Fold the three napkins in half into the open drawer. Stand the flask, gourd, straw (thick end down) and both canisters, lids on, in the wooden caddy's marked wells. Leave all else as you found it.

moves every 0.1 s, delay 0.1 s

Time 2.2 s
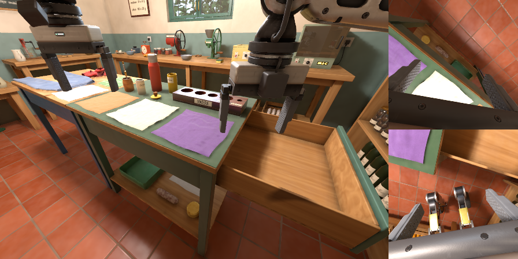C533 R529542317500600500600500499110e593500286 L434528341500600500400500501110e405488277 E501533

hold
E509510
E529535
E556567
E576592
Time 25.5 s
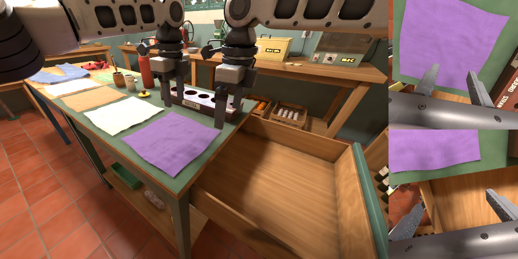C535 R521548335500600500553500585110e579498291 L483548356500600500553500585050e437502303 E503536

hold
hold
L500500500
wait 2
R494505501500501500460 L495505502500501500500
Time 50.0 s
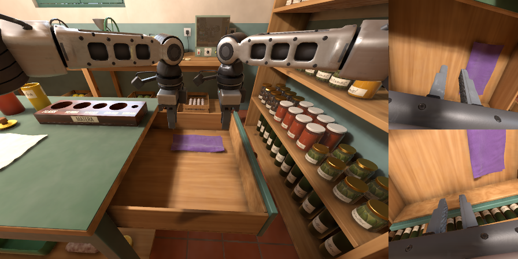C535 R523565350504600504506496600024e573507298 L481565352496600506506495600024e427507303 E503536

R485489493499513501500 L491489512498513499500
R484488493499514501500 L491488513498515499500
R484488493499515501500 L490488513498515499500
R483488492499515502500 L490488513498515500500
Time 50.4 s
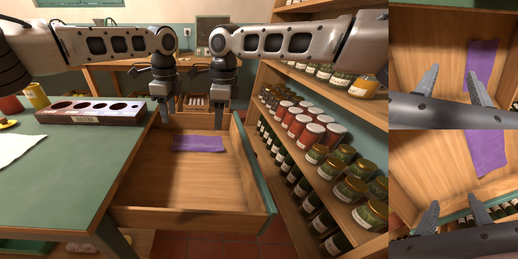C535 R517560347503600502524497597050e569505298 L477561357498600504524497597050e427508303 E503536

R484488492500515502500e490490497 L491487514499514500500e509497501
R484488492499515501500 L491487513499514500500
R484488493499514501500 L491487513499514500500
R487491495499511501500 L493491511498512499500
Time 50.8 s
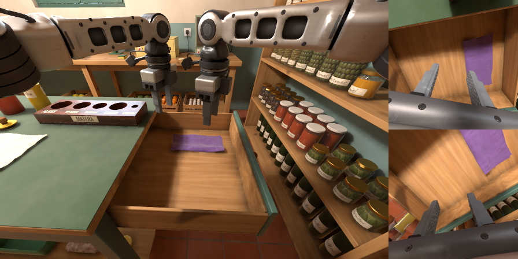C535 R510555344502600501546498589050e564501297 L473555362499600501545499590050e430507304 E503536

R492494496500508501500 L495494508499509500500
R495496498500505501500 L497497504
L499498501500501500500
R500500500
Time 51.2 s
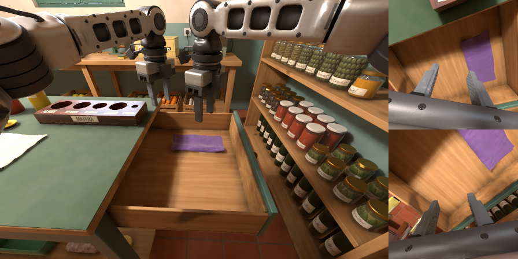C535 R506552342500600500557500582050e562499297 L470552366500600500556500583050e434508305 E503536

L500500500
hold
B500500503
B500500509
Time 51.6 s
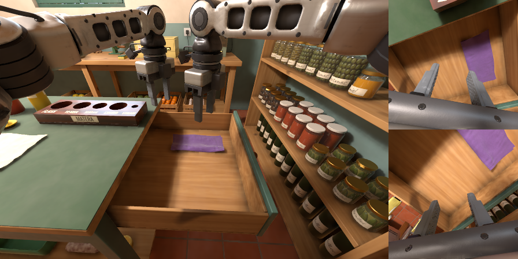C535 R506552342500600500557500582050e562500297 L470552366500600499556501583050e434508305 E503536

B500500516
B500500522
R499500500 B500500528
L499500500 B500500534
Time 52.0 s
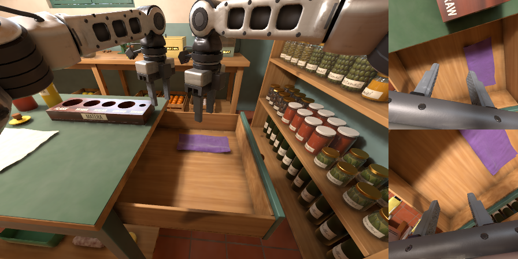C535 R506552342500600500557500582050e563500296 L470552366500600499556501583050e435508306 E503536

B500500540
B500500546
B500500551
R499500500 B500500556
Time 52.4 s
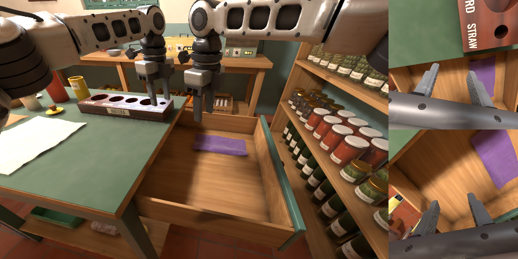C535 R505552342500600500557500582050e563500296 L470552366500600500556500583050e435508306 E503536

R499500500500499500500 B500500561
L499500500 B500500565
B500500569
B500500573
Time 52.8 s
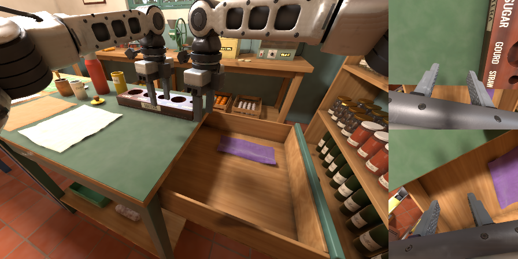C535 R505552342500600500556500583050e563500295 L470552366500600500556500583050e436508307 E503536

B500500576
B500500579
B500500581
B500500583
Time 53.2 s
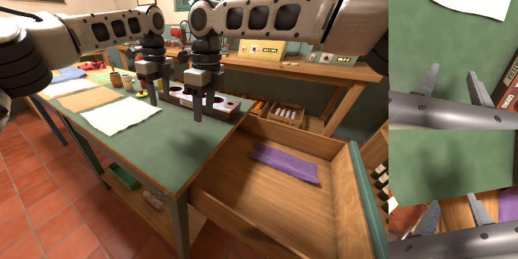C535 R505552342500600500556500583050e564500295 L470552366500600499556500583050e436508307 E503536

B500500584
B500500585
B500500585
L499500499 B500500585
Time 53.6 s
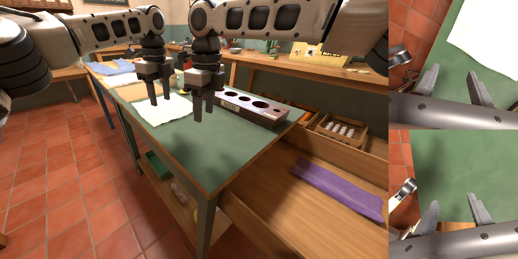C535 R505552342500600500556500583050e564500295 L470552366500600499556500583050e436508307 E503536

B500500584
B500500583
B500500582
B500500580
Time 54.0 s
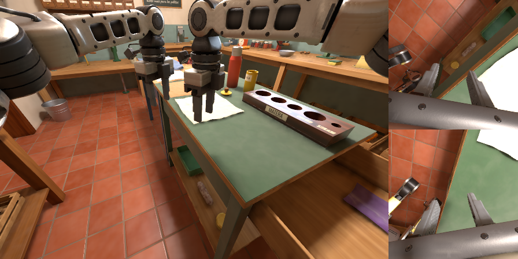C535 R505552342500600500556500583050e564500295 L470552366500600499556500583050e436508307 E503536

B500500577
L501500500 B500500574
B500500571
B500500567
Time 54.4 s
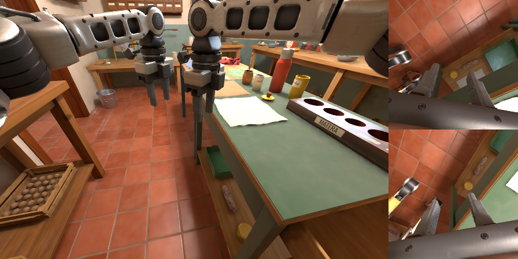C535 R505552342500600500556500583050e563500295 L470552366500600500556500583050e435508306 E503536

B500500562
B500500558
B500500553
B500500548
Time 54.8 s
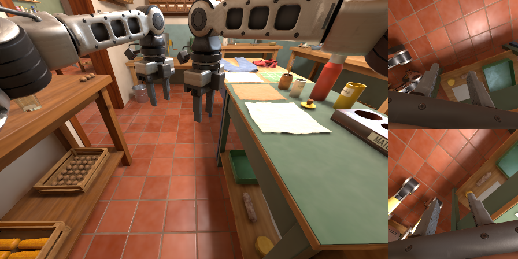C535 R505552342500600500556500583050e563500296 L470552366500600500556500583050e435508306 E503536

L501500500 B500500542
B500500536
R501500500 B500500530
B500500525
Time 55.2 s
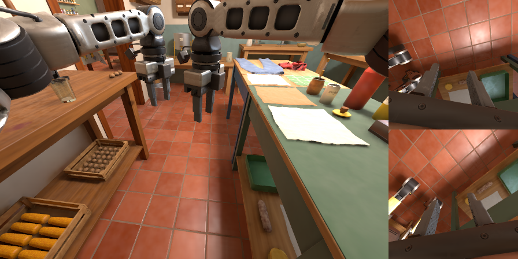C535 R505552342500600500556500583050e562500296 L470552366500600500556500583050e434508306 E503536

L501500500 B500500519
B500500512
R501500500500501500500 L501500501
hold
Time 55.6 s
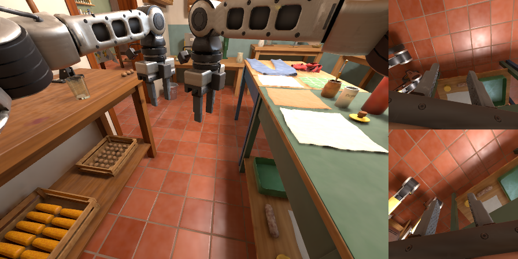C535 R505552342500600500556500583050e562500297 L470552366500600500556500583050e434508305 E503536

B502500500
B503500500
L500500500 B504500500
B505500500
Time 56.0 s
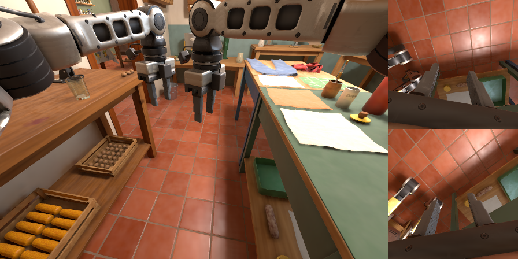C535 R506552342500600500557500582050e562500297 L470552366500600499556501583050e434508305 E503536

B507500500
B508500500
B509500500
B509500500
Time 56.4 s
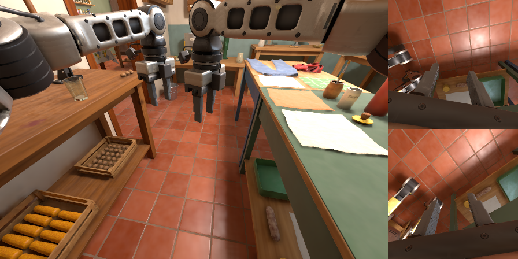C535 R506552342500600500557500582050e562500296 L470552366500600499556501583050e434508304 E503536

B510500500
B510500500
B510500500
B510500500
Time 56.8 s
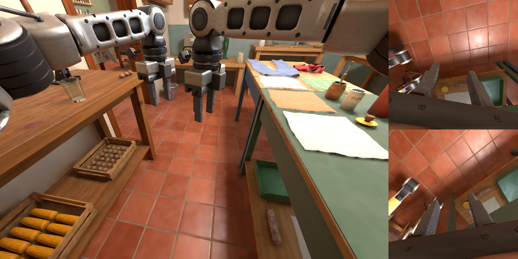C535 R506552342500600500557500582050e562500296 L470552366500600499556501583050e434508304 E503536

B511500500
B510500500
B510500500
B509500500
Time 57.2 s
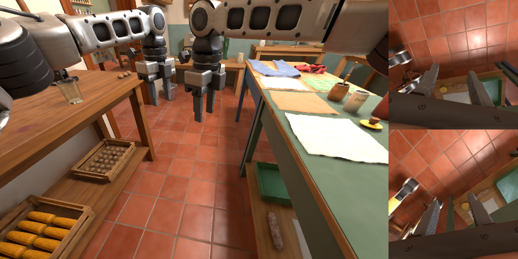C535 R506552342500600500557500582050e562500296 L470552366500600499556501583050e434508304 E503536

B508500500
B507500500
B506500500
B505500500
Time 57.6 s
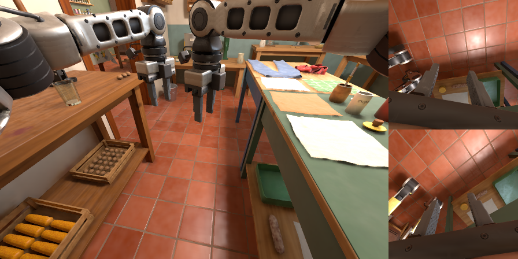C535 R506552342500600500557500582050e562500296 L470552366500600499556500583050e434508305 E503536

B504500500
hold
hold
hold
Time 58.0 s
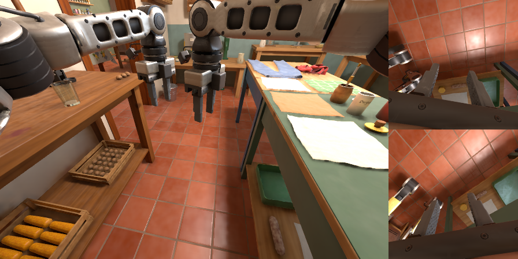C535 R506552342500600500557500582050e562500297 L470552366500600499556501583050e434508305 E503536

hold
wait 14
B500500502
B500500512
B500500527
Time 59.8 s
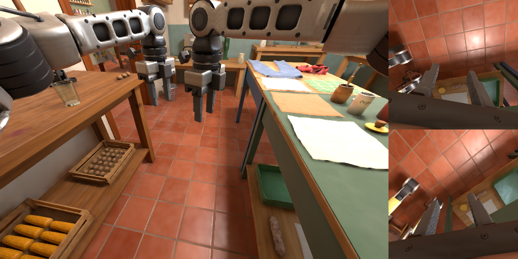C535 R506552342500600500557500582050e562500297 L470552366500600499556501583050e434508305 E503536

R499500500 L498500500 B500500542
R498500500 B500500554
B500500564
B500500570
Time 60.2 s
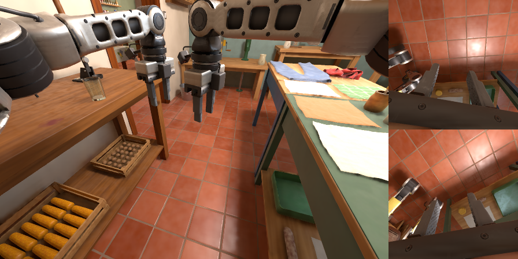C535 R505552342500600500557500582050e563500295 L470552366500600499556501583050e436508306 E503536

L499500499 B500500571
B500500568
L500500500 B500500562
B500500552
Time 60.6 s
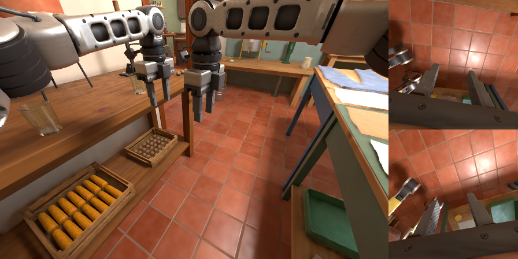C535 R505552342500600500557500582050e563500295 L470552366500600500556500583050e435508306 E503536

L501500500 B500500539
R501500500 L502500500 B500500524
hold
R502500500 L502500500 B505500495
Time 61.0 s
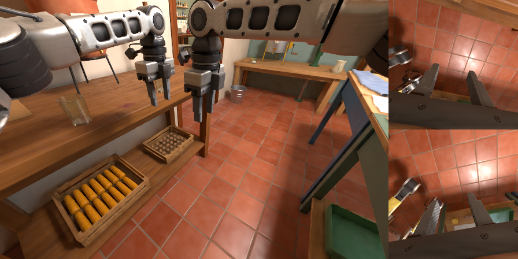C535 R505552342500600500557500582050e562500297 L470552366500600500556500583050e434508305 E503536

B512500482
B521499471
L501501501 B529499461
B536499451
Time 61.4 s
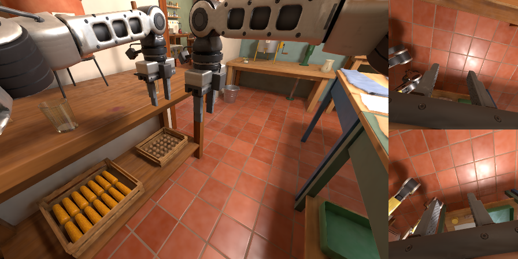C535 R506552342500600500557500582050e561500296 L471552366500600500556500583050e433508303 E503536

R501500501 B542498443
L501500501 B548497436
B552497430
R501501500 B555496425
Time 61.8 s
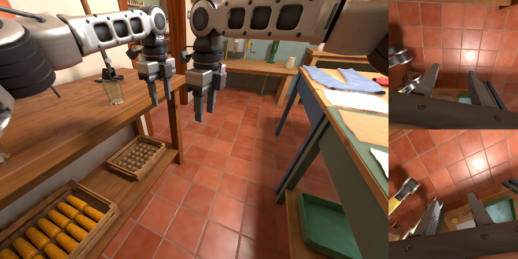C535 R506552342500600500557500582050e560500296 L471552366500600499556500583050e432508300 E503536

B556496422
B557496421
B557496422
B555496425
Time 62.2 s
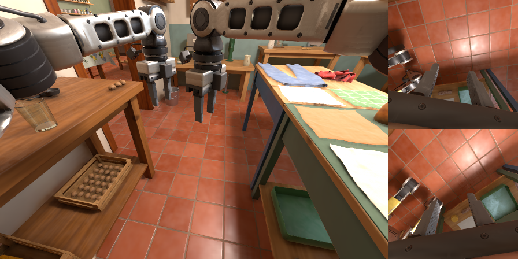C535 R506552342500600500557500582050e560500295 L471552366500600499556501583050e432508300 E503536

B552496429
B548497434
B543497441
B537498449
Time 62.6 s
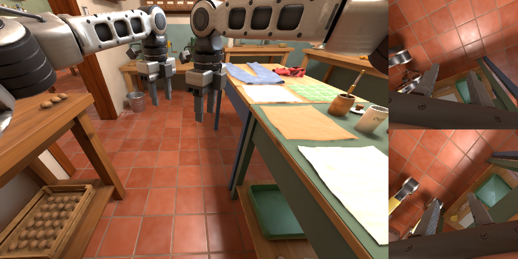C535 R506552342500600500557500582050e560500296 L471552366500600499556501583050e433508301 E503536

B530499459
R499499500 L499499499 B522500470
B514500481
R498500499 L499499499 B506500491
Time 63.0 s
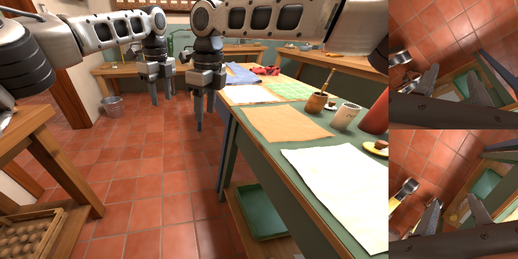C535 R506552342500600500557500582050e562500296 L471552366500600499556501583050e434508304 E503536

L498500499 B501500494
B499500487
L500500500 B499500476
L502500501 B500500465
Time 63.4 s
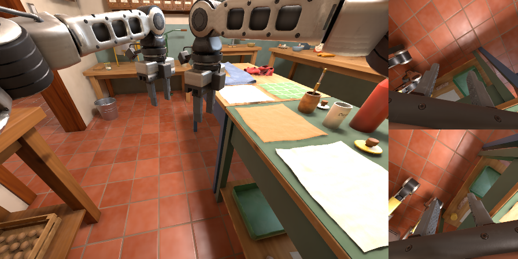C535 R506552342500600500557500582050e561500298 L470552366500600499556500583050e433508304 E503536

R501499500 L502500500 B501500456
B501500447
R501500500 L501500500 B500500440
B500500433
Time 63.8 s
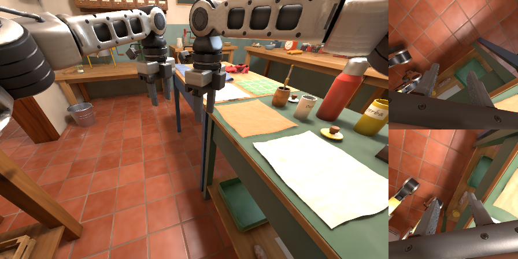C535 R506552342500600500557500582050e560500298 L471552366500600499556501583050e432508303 E503536

R501500500 B500500428
B500500424
L501500500 B500500421
B500500420
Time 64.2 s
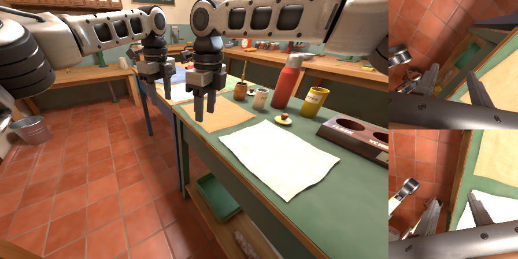C535 R506552342500600500557500582050e560500299 L471552366500600499556501583050e432508303 E503536

B500500420
B500500422
B500500425
B500500429
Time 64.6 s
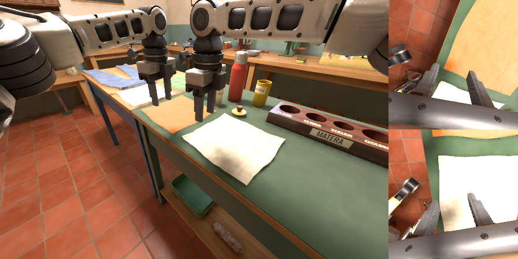C535 R506552342500600500557500582050e560500299 L471552366500600499556501583050e432508303 E503536

B500500435
L499500500 B500500442
B500500450
B500500459
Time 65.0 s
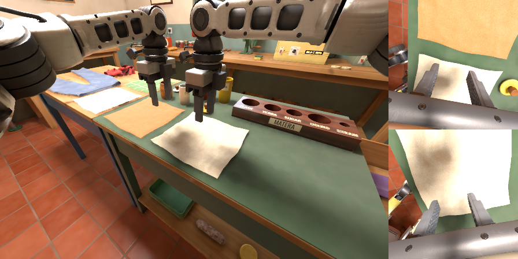C535 R506552342500600500557500582050e561500298 L471552366500600499556501583050e433508304 E503536

R499500500 B500500469
L499500500 B500500479
B500500489
R499500500 L498500500
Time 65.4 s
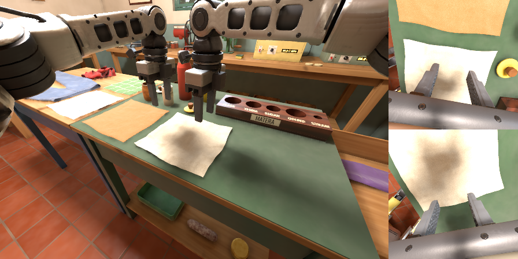C535 R506552342500600500557500582050e562500297 L471552366500600499556501583050e434508305 E503536

hold
hold
hold
R500501500 L500501500
R502506499500499500500 L501506498500499500500
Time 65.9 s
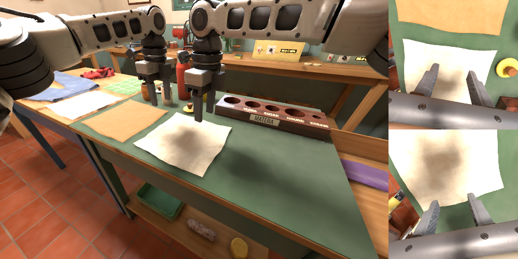C535 R506552342500600500557500582050e562500297 L470552366500600500556500583050e434508305 E503536

R505512498500498500500 L503512496500498500500
R508519498500496500500 L505519494500497500500
R509524497500495500500 L506524492500496500500
R508527497500496500500 L506527492500496500500
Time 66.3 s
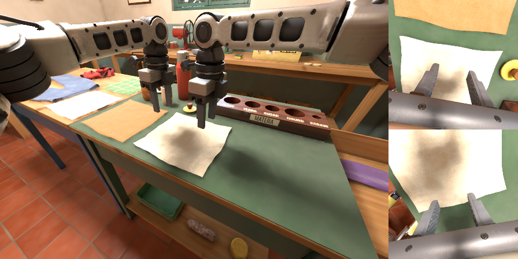C535 R508558341500600500553500585050e565502297 L472558364500600500553500585050e431510305 E503536

R507528497500496500500 L505528493500497500500
R505528498e506509502 L503529496500498500500e494509501
R503527500e503508503 L501527498e495509500
R501522500e501508503 L501522499e497508501
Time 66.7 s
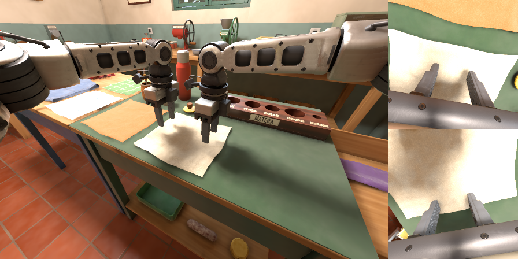C535 R511570340500600500549500587050e569506299 L474570361500600500550500587050e428514306 E503536

R500517500 L500516500
R500509499 L500509500
hold
hold
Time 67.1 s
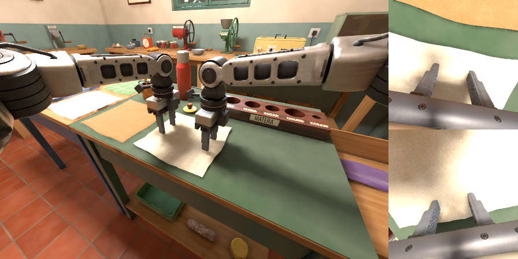C535 R511576340500600500549500587050e569509300 L474576361500600500550500587050e427517306 E503536

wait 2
R500500501
R500502501 L500501500
R500504500 L500502500
R500504499
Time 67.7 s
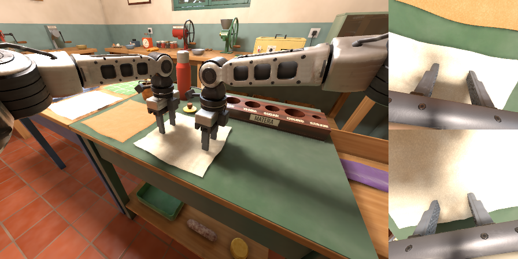C535 R511577340500600500550500587050e569510300 L474577361500600500550500587050e427517306 E503536

R500503500 L500502500
R500503500
R500503500 L500502500
R500504500 L500502500
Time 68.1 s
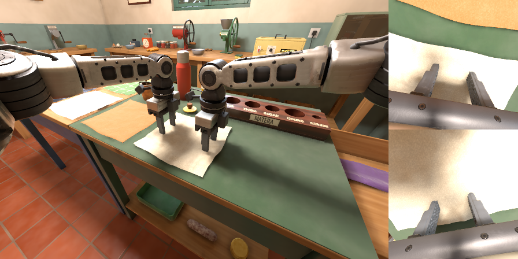C535 R511578340500600500549500587050e569510300 L474577361500600500550500587050e427518307 E503536

L499503500
L499503500
L500504500
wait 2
R500504500500500500492 L499504500500500500492
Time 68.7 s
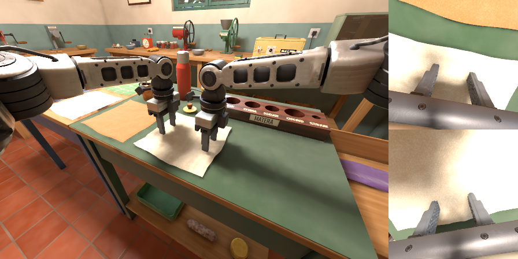C535 R511578340500600500550500587050e569510300 L474578361500600500550500587050e427518307 E503536

hold
R500503500500500500492 L500504500500500500492
hold
R500504500500500500492 L500504501500500500492
